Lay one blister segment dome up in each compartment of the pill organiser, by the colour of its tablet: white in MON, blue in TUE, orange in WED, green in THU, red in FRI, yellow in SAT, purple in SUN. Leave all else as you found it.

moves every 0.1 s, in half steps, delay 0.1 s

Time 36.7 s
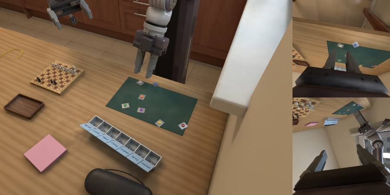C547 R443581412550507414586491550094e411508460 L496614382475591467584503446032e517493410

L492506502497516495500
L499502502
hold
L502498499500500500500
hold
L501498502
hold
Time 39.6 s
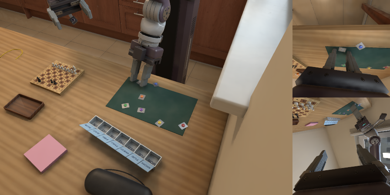C547 R443581412550507414586491550094e411509460 L493620380475591467580500440032e514499408

hold
hold
L501498502
L501490498500498500500
L505476488
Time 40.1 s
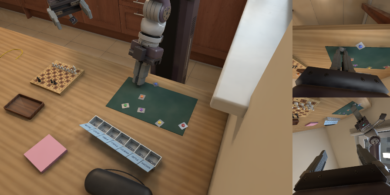C547 R443581412550507414586491550094e411509460 L494619380475591468579500439010e514499408

L510466466498498501500
L513466441497496503500
L518472419497496503500
L520478406496496501500
L521484399494494502500
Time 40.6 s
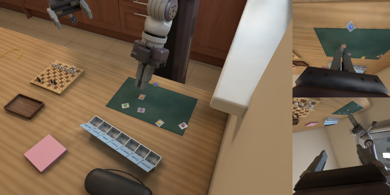C547 R443581412550507414586491550094e411509460 L497612362475590465581500442010e521494401

L520488397495494503500
L520492397495494503500
L518496398496494501500
L516498396494494502500
L514500397495494503500
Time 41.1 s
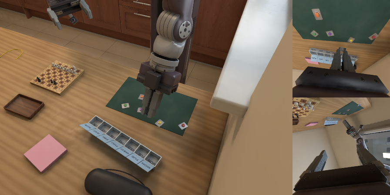C547 R443581412550507414586491550094e411508460 L503611330474588459584500446010e525497386

L511502402495494503500
L507504409
L501506427496496501500
L497506449496496501500
L496502468
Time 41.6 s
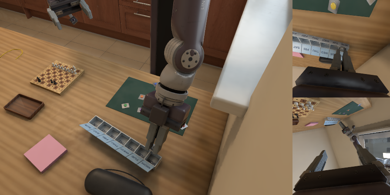C547 R443581411550507414586491550094e411508460 L504613310475586457586500449010e527504373

hold
hold
hold
L499498502498500501500
hold
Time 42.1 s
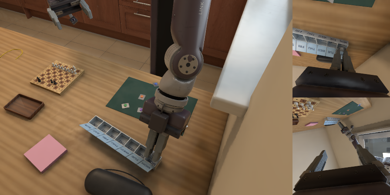C547 R443581412550507414586491550094e411508460 L504613309475586456586499449010e527505373

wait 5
L499496504
hold
hold
hold
L498508501
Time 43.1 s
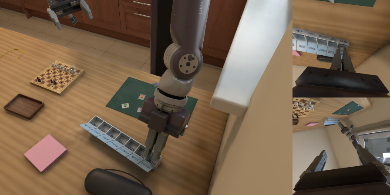C547 R443581412550507414586491550094e411508460 L504612309475586456586499449010e527505373

L497518497
L497516497
L498508501501500502507
L501500502
hold
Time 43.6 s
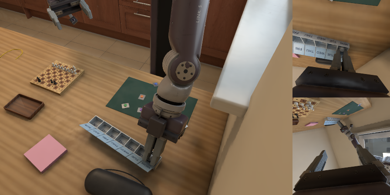C547 R443581412550507414586491550094e411508460 L503616308474586456586500449017e526509372

hold
hold
hold
L501490518499504498500
L502482539499508498515
L504480563499510498500
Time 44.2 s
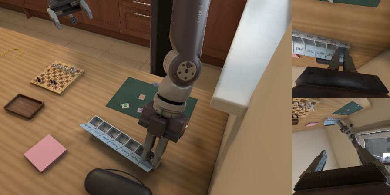C547 R443581411550507414586491550094e411508460 L503615311474586456585500448022e527506374

L506484583499514498500
L505486596499518498500
L505490602499520498500
L505494604499520498500
L508496606499520498500
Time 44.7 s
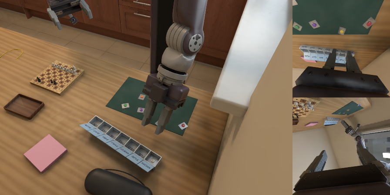C547 R443581412550507414586491550094e411509460 L505611334469586459576497436032e529497385

L508498606501520498500
L506502606501518498500
L506504606499518498500
L508506606499520498500
L507508597502520499500
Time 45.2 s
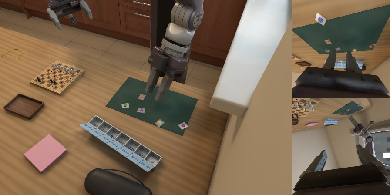C547 R443581412550507414586491550094e411509460 L507612365464587465562494422032e530493394

L506510585502516499500
L504510563500512500500
L503508543500508500500
L502504522
hold
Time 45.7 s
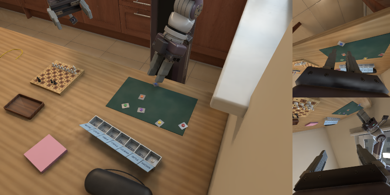C547 R443581412550507414586491550094e411509460 L507614380462587469555494417032e530495397

hold
hold
L498512501499502498500
L495524497499504498500
L497524497
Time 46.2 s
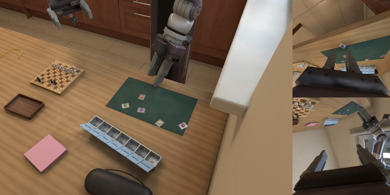C547 R443581412550507414586491550094e411509460 L507617379462587469553494416032e529498396

L499518498498502501500
L500510500
L500504500
hold
hold
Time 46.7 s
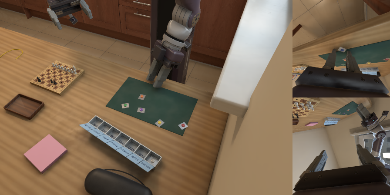C547 R443581412550507414586491550094e411509460 L506620379461587469553493415032e529501395

hold
L502484501e506486521
L503472503500498500500
L506470507500496500500
L508476506
L505488503
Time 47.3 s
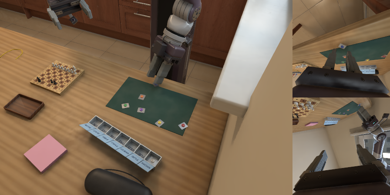C547 R443581412550507414586491550094e411509460 L507615380462587468554493416032e530495399

hold
hold
L501498502
L501500502
L498510499
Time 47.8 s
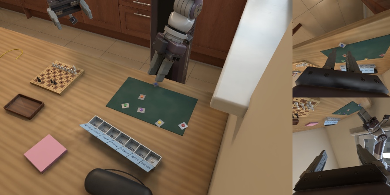C547 R443581412550507414586491550094e411509460 L507615380462587469554493416032e530495399

L495522495
L495524497
L498518499
L500510500
hold
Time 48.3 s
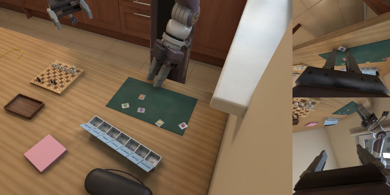C547 R443581412550507414586491550094e411508460 L506620379462587469554493416032e529501397

L502500501
hold
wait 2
L501498502500500500477
hold
hold
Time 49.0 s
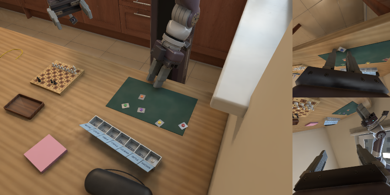C547 R443581412550507414586491550094e411509460 L506620379462587469554493416010e529501397

hold
L499490498
L499476490500496500500
L499466471501490502500
L496464447501488502500
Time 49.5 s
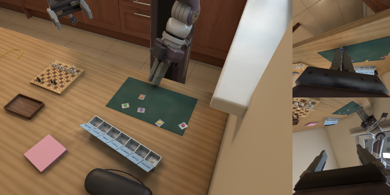C547 R443581412550507414586491550094e411509460 L506615374463587467558494419010e529497398

L492470425501486502500
L491478413501484502500
L491484405501482502500
L491488405501482502500
L489492406501482502500
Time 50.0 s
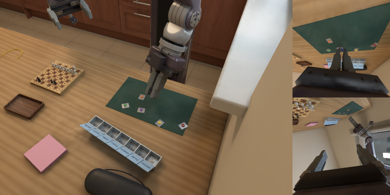C547 R443581412550507414586491550094e411508460 L504610351466587463569496428010e528494391

L487496406501482502500
L487498406501482502500
L485500407501482502500
L484504411501482502500
L485506419501484502500
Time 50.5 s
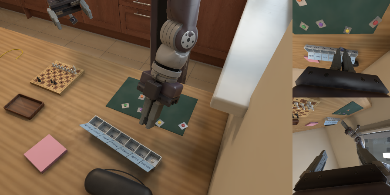C547 R443581412550507414586491550094e411508460 L500611323472587459581499442010e525500380

L484506434499488502500
L488504454499492502500
L493500473499494502500
hold
hold
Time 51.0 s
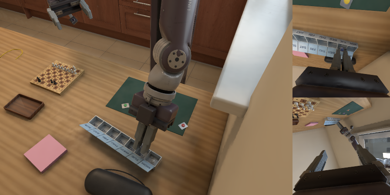C547 R443581412550507414586491550094e411508460 L497612314473586457585500447010e523504375

hold
hold
L498510501
L498518499
L498514499
